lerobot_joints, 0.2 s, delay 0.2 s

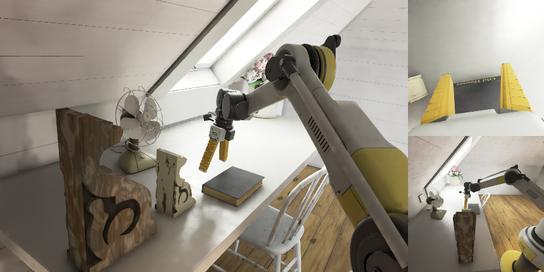R joints 46 62 115 6 84 -43, 585 -535 50, 14 0 -99, -6 -100 0, 111. Torso joints 21. Camera 125 373 502, 46 -83 -32, -86 -51 8
{"j1.pos": 45.8, "j2.pos": 62.2, "j3.pos": 115.0, "j4.pos": 5.7, "j5.pos": 84.2, "j6.pos": -42.9, "grip.pos": 100, "t1.pos": 21.1}

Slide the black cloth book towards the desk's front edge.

{"j1.pos": 46.1, "j2.pos": 63.6, "j3.pos": 118.4, "j4.pos": 5.7, "j5.pos": 84.1, "j6.pos": -43.1, "grip.pos": 100, "t1.pos": 21.1}
